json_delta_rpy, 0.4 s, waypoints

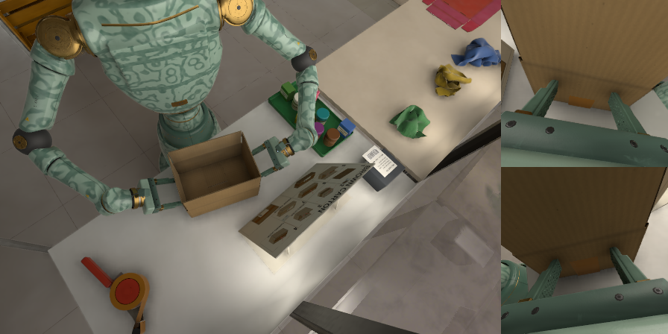R 453 -101 833, -2 88 -48, 100 2 0, 79. L 446 196 834, 3 -88 -48, -100 -3 -1, 81. Base. Camera 804 7 1765, -35 17 -92, 33 94 5

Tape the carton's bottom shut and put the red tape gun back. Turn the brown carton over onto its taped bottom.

{"right": {"position": {"x": -1.0, "y": 2.9, "z": -9.2}, "rotation": {"roll": -1.4, "pitch": -0.4, "yaw": 0.0}}, "left": {"position": {"x": -0.1, "y": -1.7, "z": -9.0}, "rotation": {"roll": 1.4, "pitch": -0.1, "yaw": 0.0}}}
